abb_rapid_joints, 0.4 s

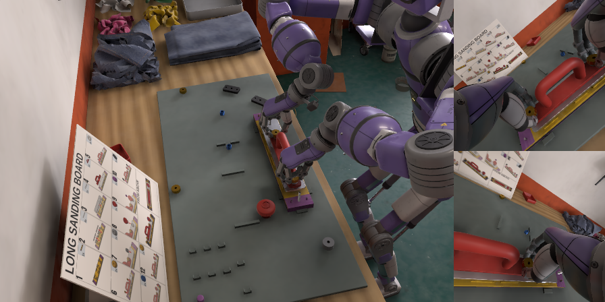R joints 127 24 -113 129 55 -94 132, 429 -51 68, 0 1 -100, 92 -39 -1, 17, tips 14 30 124, 24 61 125, 6 62 125, -10 40 62. L joints 134 52 -124 139 40 -67 94, 429 132 68, 0 1 -100, -99 13 1, 17, tips 16 -31 124, 24 -62 125, 6 -62 125, -10 -40 61. Torso joints 393. Base. Camera 695 856 915, -9 -71 -70, -98 19 -7
T_ROB_R: MoveAbsJ [126.9,24.0,-112.7,128.8,54.8,-94.0,131.9], vmax, fine, tool0;
T_ROB_R: g_MoveTo 16.8;
T_ROB_R: Set_thumb [14.2,29.5,124.4];
T_ROB_R: Set_index [24.0,60.8,124.8];
T_ROB_R: Set_middle [6.4,61.8,125.4];
T_ROB_R: Set_ring [-10.3,40.4,61.6];
T_ROB_L: MoveAbsJ [134.0,51.6,-123.7,138.7,39.6,-66.9,94.0], vmax, fine, tool0;
T_ROB_L: g_MoveTo 16.9;
T_ROB_L: Set_thumb [16.2,-30.5,123.9];
T_ROB_L: Set_index [23.7,-62.2,125.1];
T_ROB_L: Set_middle [5.9,-62.5,125.0];
T_ROB_L: Set_ring [-9.7,-40.1,61.2];
Set_torso [393.0];
Set_base [0.0,0.0,0.0];

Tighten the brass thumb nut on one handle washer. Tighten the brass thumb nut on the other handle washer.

T_ROB_R: MoveAbsJ [126.4,14.3,-111.2,116.1,74.2,-104.1,158.7], vmax, fine, tool0;
T_ROB_R: g_MoveTo 1.9;
T_ROB_R: Set_thumb [16.6,50.5,117.7];
T_ROB_R: Set_index [22.0,51.8,121.8];
T_ROB_R: Set_middle [5.7,50.8,120.9];
T_ROB_R: Set_ring [-10.3,40.8,58.4];
T_ROB_L: MoveAbsJ [142.9,57.9,-134.2,132.4,51.6,-35.5,51.5], vmax, fine, tool0;
T_ROB_L: g_MoveTo 1.7;
T_ROB_L: Set_thumb [16.7,-50.0,117.2];
T_ROB_L: Set_index [22.0,-52.1,122.1];
T_ROB_L: Set_middle [5.7,-52.7,120.8];
T_ROB_L: Set_ring [-9.7,-40.6,58.0];
Set_torso [394.3];
Set_base [0.0,-0.1,0.0];
